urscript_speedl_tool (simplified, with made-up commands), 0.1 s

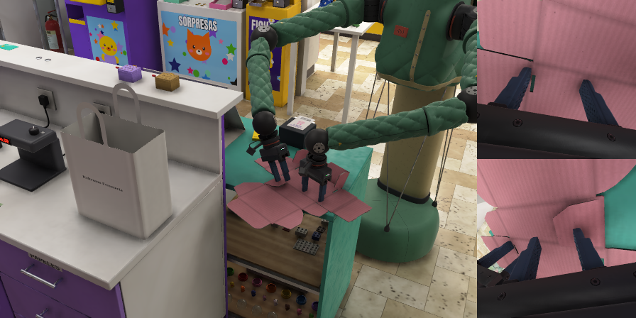R 157 961 1418, 31 87 -39, -54 50 68, 46. L 261 981 1352, 0 100 0, -62 0 78, 68. Base. Camera 996, 0 53 85, 100 0 0

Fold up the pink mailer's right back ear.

right: speedl(in_tool([0.003, -0.010, -0.009, -0.09, -0.01, 0.01]), a=5)
right: rq_move(149)
left: speedl(in_tool([0.000, 0.000, 0.000, 0.00, 0.00, 0.00]), a=5)
left: rq_move(97)
set_base([0.000, 0.000, 0.00])
